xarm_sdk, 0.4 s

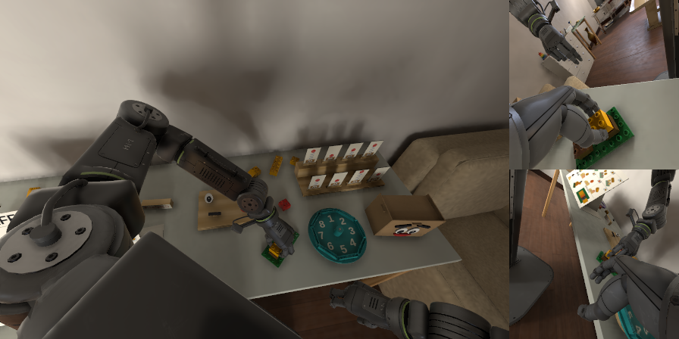R 264 -121 846, -1 0 -100, 7 100 0, 47, tips 13 9 104, 20 68 105, 5 69 105, -9 34 55, -18 32 50. L 319 84 809, -2 0 -100, 10 99 0, 26, tips 13 -18 104, 21 -57 105, 6 -57 105, -8 -36 47, -17 -32 45. Base. Head 31 50. Camera 119 39 1405, 55 33 -77, 52 -86 0
right.set_servo_cartesian([263.9, -121.5, 846.4, 179.8, -0.4, 175.7])
right.set_gripper_position(491)
right.move_thumb(12.6, 9.4, 104.2)
right.move_index(19.9, 68.3, 105.4)
right.move_middle(5.5, 68.9, 105.0)
right.move_ring(-8.5, 34.2, 55.3)
right.move_little(-18.2, 32.3, 49.6)
left.set_servo_cartesian([319.1, 83.7, 809.1, -179.7, -0.8, 174.2])
left.set_gripper_position(276)
left.move_thumb(13.4, -18.5, 104.3)
left.move_index(20.8, -57.0, 105.4)
left.move_middle(5.8, -57.4, 104.8)
left.move_ring(-8.5, -35.7, 46.8)
left.move_little(-17.3, -32.2, 45.1)
base.move(0.0, 0.0, 0.0)
head.move(31.0, 50.3)

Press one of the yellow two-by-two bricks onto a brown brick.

right.set_servo_cartesian([263.7, -121.4, 846.4, 179.8, -0.4, 175.7])
right.move_thumb(13.0, 8.6, 104.3)
right.move_index(19.8, 68.0, 105.5)
right.move_middle(5.4, 69.0, 105.0)
right.move_ring(-8.5, 34.2, 55.4)
right.move_little(-17.9, 32.3, 49.6)
left.set_servo_cartesian([318.3, 84.2, 805.1, -179.8, -0.9, 174.2])
left.set_gripper_position(118)
left.move_thumb(16.5, -41.8, 97.1)
left.move_index(18.9, -44.8, 102.0)
left.move_middle(4.6, -46.3, 100.8)
left.move_ring(-8.6, -36.0, 46.4)
left.move_little(-17.1, -32.7, 45.1)
base.move(-0.1, 0.1, 0.0)
